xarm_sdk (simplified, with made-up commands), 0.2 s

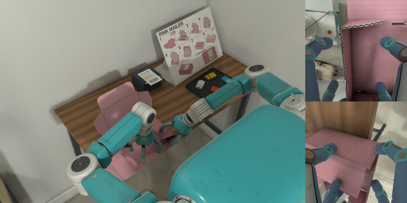R 423 -104 869, 45 27 -85, -72 67 -16, 76, tips 0 -45 123, 45 0 123, 0 45 123, -47 0 123. L 419 43 880, 0 0 -100, 71 71 0, 93, tips 0 54 124, 53 0 124, 0 -52 124, -58 0 124. Base. Camera -144 467 1841, 55 -46 -70, -64 -77 -1
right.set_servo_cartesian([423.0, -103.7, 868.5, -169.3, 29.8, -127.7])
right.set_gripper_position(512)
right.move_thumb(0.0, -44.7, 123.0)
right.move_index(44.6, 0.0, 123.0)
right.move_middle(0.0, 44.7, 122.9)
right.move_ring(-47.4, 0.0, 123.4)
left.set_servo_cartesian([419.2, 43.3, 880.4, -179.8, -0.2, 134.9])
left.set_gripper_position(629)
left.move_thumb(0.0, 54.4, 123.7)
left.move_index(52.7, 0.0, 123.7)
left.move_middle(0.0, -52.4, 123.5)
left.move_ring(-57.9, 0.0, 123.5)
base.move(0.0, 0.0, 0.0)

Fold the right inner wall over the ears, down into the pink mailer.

right.set_servo_cartesian([423.2, -103.9, 867.2, -169.2, 29.5, -127.7])
right.set_gripper_position(510)
right.move_thumb(0.0, -44.3, 123.0)
right.move_index(45.0, 0.0, 122.7)
right.move_middle(0.0, 44.4, 122.9)
right.move_ring(-43.4, 0.0, 122.4)
left.set_servo_cartesian([428.7, 52.6, 893.1, -178.1, -1.6, 133.9])
left.set_gripper_position(507)
left.move_thumb(0.0, 45.4, 123.7)
left.move_index(41.7, 0.0, 123.7)
left.move_middle(0.0, -41.4, 123.5)
left.move_ring(-46.9, 0.0, 123.5)
